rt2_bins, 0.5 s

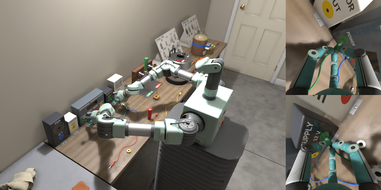R 698 -77 55, 69 0 -72, -72 0 -69, 9, tips 0 -21 147, 8 0 142, -8 1 142. L 690 198 56, 67 -2 -74, 74 -3 67, 9, tips 0 20 146, 9 -2 144, -9 -2 144. Base. Camera -147 964 1105, 40 -70 -59, -85 -53 5

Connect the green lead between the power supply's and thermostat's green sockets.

0 137 128 129 129 127 126 227 128 128 128 128 128 128 128 128 128 140 128 130 128 128 128 255 128 128 128 128 128 128 128 128 128 128 128 128
